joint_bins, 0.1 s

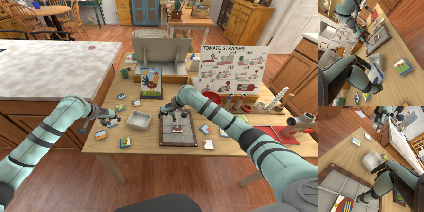R joints 39 37 -31 88 88 -84 -2, 508 -166 98, -4 -8 -100, 50 86 -9, 47, tips 12 -1 105, 12 79 105, 5 36 62. L joints 42 35 -33 94 87 -82 -14, 511 107 142, 19 4 -98, -23 97 0, 31, tips 13 -10 105, 13 -69 106, 5 -38 53. Torso joints 315. Base. Camera 104 -20 645, 67 -17 -72, -23 -97 1

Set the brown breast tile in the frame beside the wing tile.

128 128 128 128 128 128 128 147 128 128 128 128 128 128 128 128 128 128 128 128 128 128 128 128 50 128 128 128 128 128 128 128 128 128 128 129 132 123
